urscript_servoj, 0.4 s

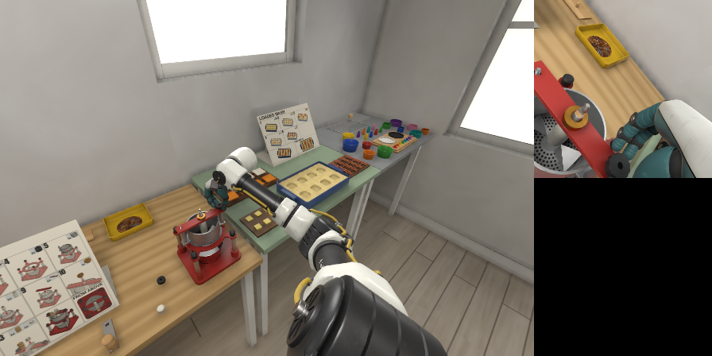R joints 19 52 90 52 -72 -1, 499 -522 218, -1 -1 -100, 100 1 -1, 26, tips 15 26 124, 24 68 125, 6 66 126, -9 40 66, -22 39 60. Torso joints 445. Base. Camera 37 -83 746, 43 -71 -56, -86 -52 0
servoj([0.3347, 0.9134, 1.5622, 0.9096, -1.2626, -0.0231])
rq_move(186)
set_thumb([0.015, 0.026, 0.124])
set_index([0.024, 0.068, 0.125])
set_middle([0.006, 0.066, 0.126])
set_ring([-0.009, 0.040, 0.066])
set_little([-0.022, 0.039, 0.060])
set_torso([0.445])
set_base([0.000, 0.000, 0.0000])

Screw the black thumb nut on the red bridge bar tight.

servoj([0.3418, 0.9265, 1.5397, 0.9652, -1.2474, -0.0817])
rq_move(198)
set_thumb([0.015, 0.025, 0.124])
set_index([0.024, 0.061, 0.125])
set_middle([0.006, 0.063, 0.125])
set_ring([-0.010, 0.040, 0.066])
set_little([-0.021, 0.039, 0.060])
set_base([0.000, 0.000, 0.0001])
